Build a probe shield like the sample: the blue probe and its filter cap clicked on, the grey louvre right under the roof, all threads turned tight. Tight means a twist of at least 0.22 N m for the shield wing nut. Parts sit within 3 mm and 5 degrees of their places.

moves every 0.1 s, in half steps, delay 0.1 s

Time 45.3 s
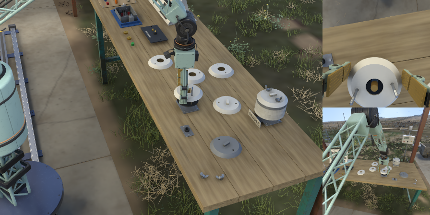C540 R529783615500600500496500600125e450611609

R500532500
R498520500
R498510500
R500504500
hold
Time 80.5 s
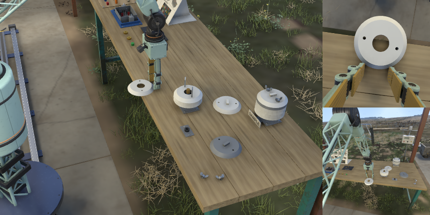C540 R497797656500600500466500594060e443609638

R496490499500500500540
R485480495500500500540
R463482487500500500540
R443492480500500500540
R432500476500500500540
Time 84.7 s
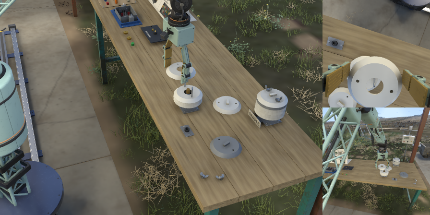C540 R523757616498600500450499586128e436593610

R538534476
R520530488499500494500
R506526497
hold
hold
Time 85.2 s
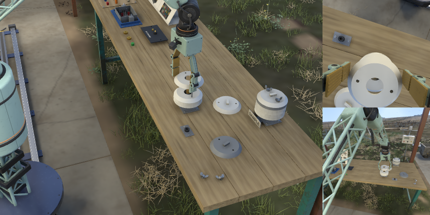C540 R530765612500600500449500586128e443601606

R500500500
hold
R500502500
hold
R500502500
R500506500
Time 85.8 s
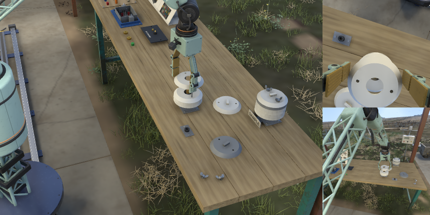C540 R530765612500600500450500586128e443601607

R500510500
R500510500
R500508500
R500508500
R500508500
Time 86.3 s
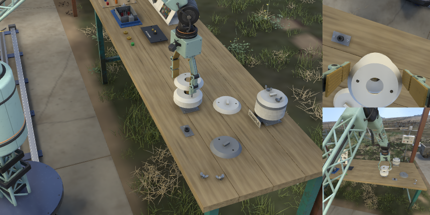C540 R530767612500600500450500586128e444602607

hold
hold
hold
R500512500
R500524500
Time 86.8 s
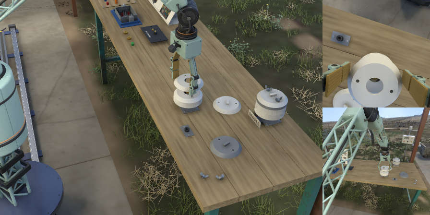C540 R530768612500600500450500586128e444603607

R500536500
R500540500
R500538500
R500532500
R500520500
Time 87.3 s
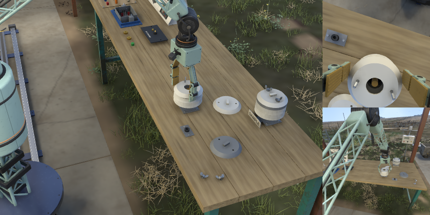C540 R530778612499600500450500586128e448608607

R500514500
R500508500
hold
hold
R500500500500500500500
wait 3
R500500500500500500514
hold
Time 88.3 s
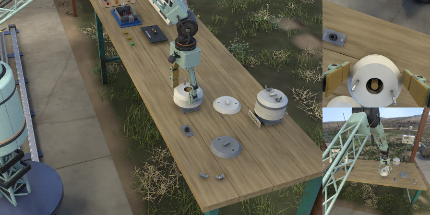C540 R530780612500600500449500586128e449610607

hold
hold
hold
hold
R500494500
R502480498
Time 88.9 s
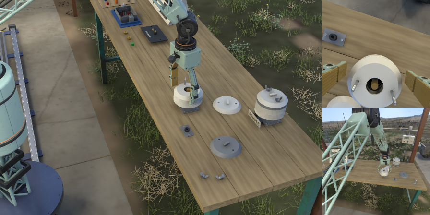C540 R530780612500600500450500586142e449610607

R506462491
R516442477
R524430465
R528420456
R536426446
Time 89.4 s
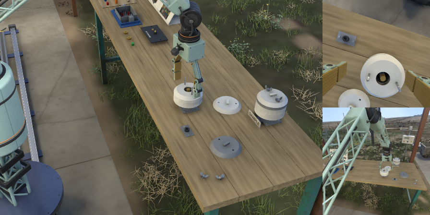C540 R534766606501600500449501586142e446604604

R544454432500498502500
R550494423500496502500
R554530420498494500500
R554548420498494498500
R554558420500494498500
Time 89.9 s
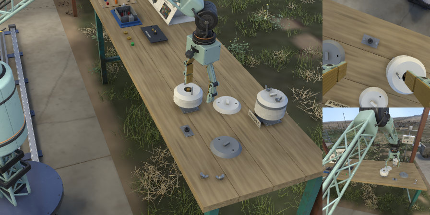C540 R547761587499600500446499584142e449609593

R552556421500494498500
R552556421499494496500
R554556420497494496500
R552556421497494496500
R551554425497494496500
